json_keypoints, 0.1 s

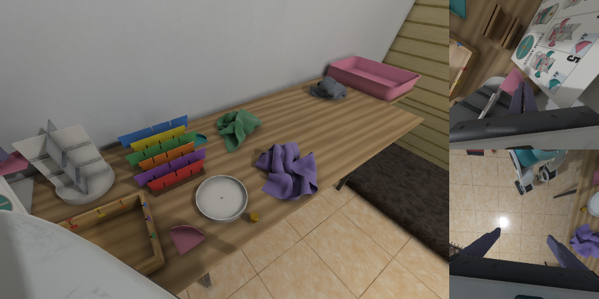R 309 -291 344, 0 0 -100, 58 81 0, 128. L 193 798 183, 0 -1 -100, -17 99 -1, 4. Base. Camera 143 38 584, 64 33 -69, 46 -89 0
{"right": {"points": [309.1, -290.7, 464.0, 266.3, -350.8, 343.9, 352.6, -230.6, 344.1]}, "left": {"points": [193.1, 799.3, 303.3, 191.0, 809.6, 183.2, 195.0, 786.3, 183.4]}, "base": [0.0, 0.0, 0.000]}

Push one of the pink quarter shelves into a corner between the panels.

{"right": {"points": [309.6, -290.7, 463.9, 266.6, -350.9, 343.9, 352.9, -230.6, 343.9]}, "left": {"points": [231.9, 805.0, 288.2, 229.2, 814.6, 168.2, 234.0, 795.2, 168.2]}, "base": [0.0, 0.1, 0.000]}
